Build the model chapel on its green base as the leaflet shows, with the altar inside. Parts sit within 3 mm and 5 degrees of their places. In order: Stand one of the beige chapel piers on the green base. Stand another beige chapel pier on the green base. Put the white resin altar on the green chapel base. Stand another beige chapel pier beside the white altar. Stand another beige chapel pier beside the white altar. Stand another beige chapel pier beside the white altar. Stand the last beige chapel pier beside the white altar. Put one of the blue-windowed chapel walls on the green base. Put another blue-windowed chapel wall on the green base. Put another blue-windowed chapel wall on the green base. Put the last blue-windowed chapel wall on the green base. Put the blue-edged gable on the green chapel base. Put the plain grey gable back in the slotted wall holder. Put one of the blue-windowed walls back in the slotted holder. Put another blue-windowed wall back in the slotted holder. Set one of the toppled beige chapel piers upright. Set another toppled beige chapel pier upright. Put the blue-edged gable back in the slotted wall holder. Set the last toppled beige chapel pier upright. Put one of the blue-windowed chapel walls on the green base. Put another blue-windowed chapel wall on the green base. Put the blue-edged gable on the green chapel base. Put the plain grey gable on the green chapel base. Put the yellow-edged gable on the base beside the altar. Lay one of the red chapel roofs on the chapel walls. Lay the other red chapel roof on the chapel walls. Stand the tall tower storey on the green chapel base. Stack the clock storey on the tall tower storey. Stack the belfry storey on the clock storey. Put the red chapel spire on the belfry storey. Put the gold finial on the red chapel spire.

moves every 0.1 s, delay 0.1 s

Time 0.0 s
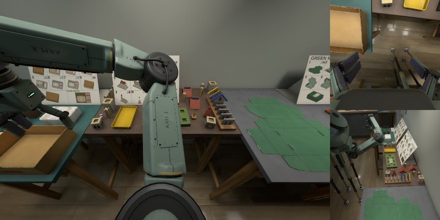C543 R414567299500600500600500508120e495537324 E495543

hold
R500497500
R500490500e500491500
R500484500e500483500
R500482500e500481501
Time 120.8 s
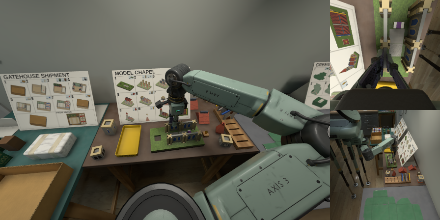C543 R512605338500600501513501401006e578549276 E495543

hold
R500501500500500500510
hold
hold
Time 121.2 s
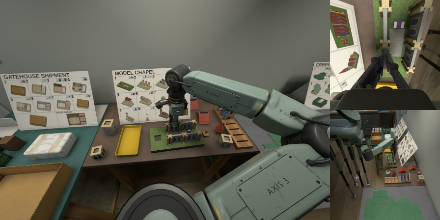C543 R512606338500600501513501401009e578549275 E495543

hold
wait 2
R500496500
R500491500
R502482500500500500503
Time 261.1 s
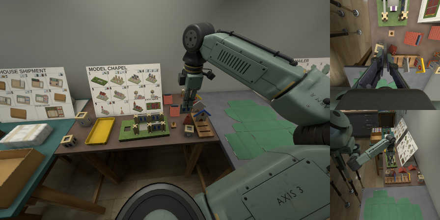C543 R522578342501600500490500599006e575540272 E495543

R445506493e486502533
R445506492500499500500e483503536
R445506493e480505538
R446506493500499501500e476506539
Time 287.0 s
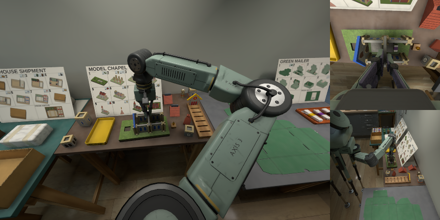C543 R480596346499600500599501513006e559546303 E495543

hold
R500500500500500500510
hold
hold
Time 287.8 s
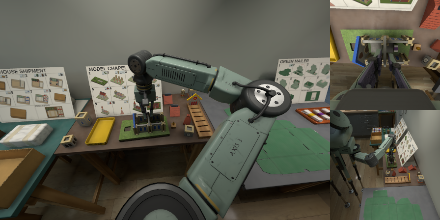C543 R480596346499600500599501513016e559546303 E495543

R500492500
R500483500
R500473500
R504469503500497500500e497489496
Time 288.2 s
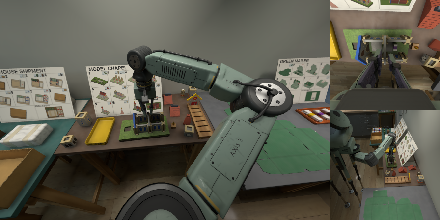C543 R480592346499600500599501513016e559545302 E495543

R512473508500492500500e500494496
R521483514500487500500e505503497
R528494519500483500500e509511498
R531501520500481500500e509514499
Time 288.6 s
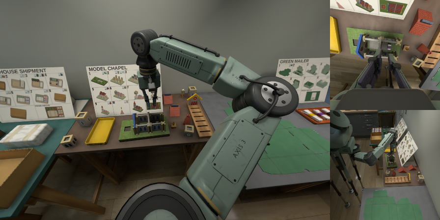C543 R486582350499600500596501527016e559543301 E495543

R531503520500481500500e509515499
R531502521500481500500e507514500
R531502521500480499500e506513500
R530502521501480499500e505505497
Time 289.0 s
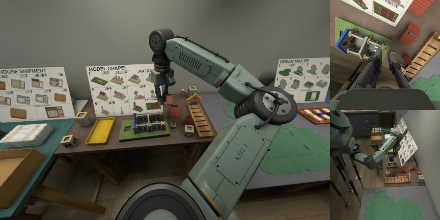C543 R499583358499600499585502552016e563549300 E495543

R530502520501481499500e504496493
R531502520501481500500e504497494
R531502520500481500500e503504499
R531502521500480500500e502507501
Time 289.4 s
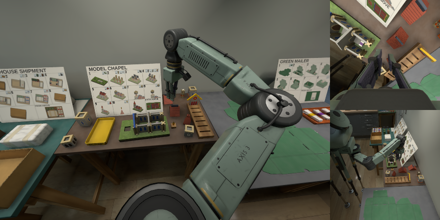C543 R512584367499600499568501574016e564550299 E495543

R530502521501480499500e500499499
R531502521501481499500e499494498
R530501520501481499500e498498501
R530502521501480500500e498504504
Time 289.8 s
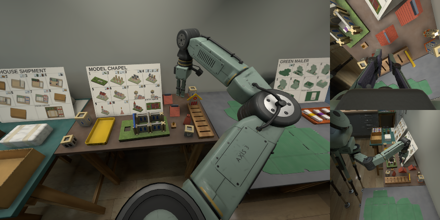C543 R525584375499600499545501589016e565550299 E495543

R530503521501480500500e497506507
R531502521501481500500e496504507
R531502520501481499500
R530503520501481499500
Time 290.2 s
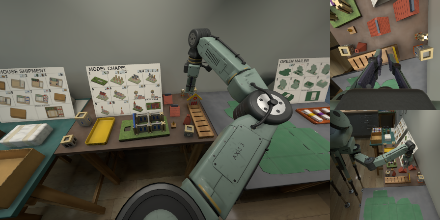C543 R538585384499600499518501598016e563552301 E495543

R527505519501482499500
R521506515501486499500
R513507509501491499500
R507507505501494499500
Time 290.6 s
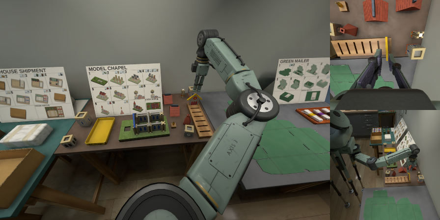C543 R548587390500600500495500600016e560554305 E495543

R504507503
R502506502
R501505501
R500503500
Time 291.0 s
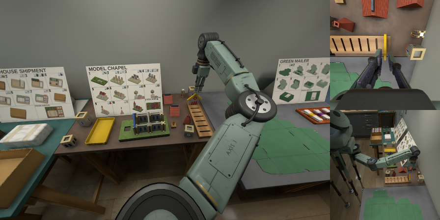C543 R550590392500600500492500600016e561556306 E495543

hold
R499501500
hold
hold
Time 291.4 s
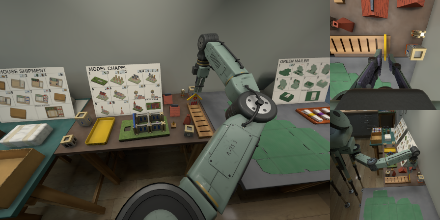C543 R549590392500600500492500600016e561556306 E495543

hold
R500504500
R500508500e502501499
R500516501e503504500
R499520500
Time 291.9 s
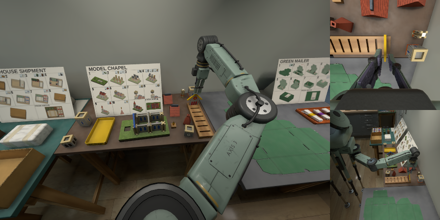C543 R549593392500600500492500600016e561557305 E495543

R500520500
R500514500
R500508500
R500504500
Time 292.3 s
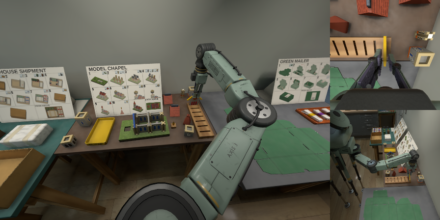C543 R549600392500600500492500600016e563561305 E495543

hold
hold
R500500500500500500484
hold
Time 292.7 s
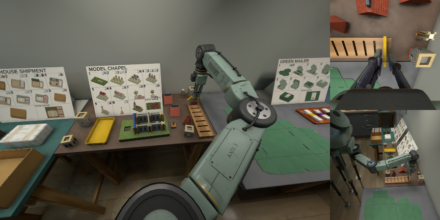C543 R549601392500600500492500600016e563561305 E495543

hold
hold
hold
hold
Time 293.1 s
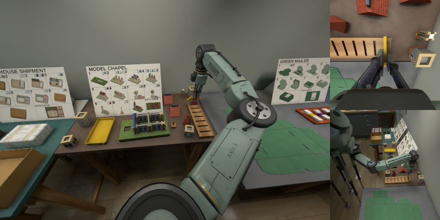C543 R549601392500600500492500600006e563561305 E495543

hold
hold
R500496500
R500491500
R500485500
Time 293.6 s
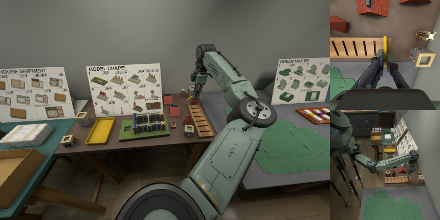C543 R549600392500600500492500600006e563561305 E495543

R500482499
R498477498500501500500
R495474496500504500500e495484500
R488476490499510500500e498484495
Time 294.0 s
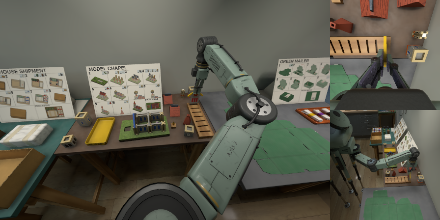C543 R549592391500600501493499600006e562558305 E495543

R481481484500516500500e503487492
R477485480500519500500e506491489
R476487479500519501500e506492490
R476488480499519501500e504492491
